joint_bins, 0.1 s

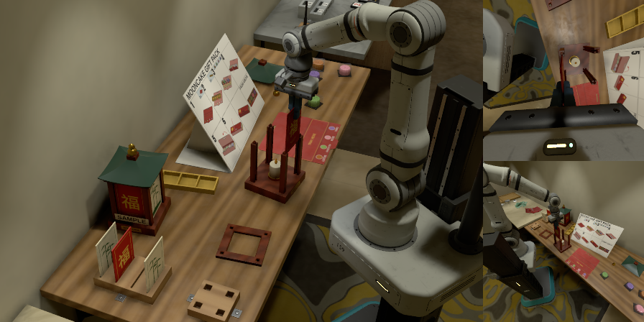R joints 84 -1 123 0 58 69, 96 -360 278, 0 1 -100, 45 -90 -1, 2. Torso joints 513. Base. Camera 1015 732 1242, -44 -65 -62, -83 56 1

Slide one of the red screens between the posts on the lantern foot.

128 130 130 128 124 128 1 128 128 128 128
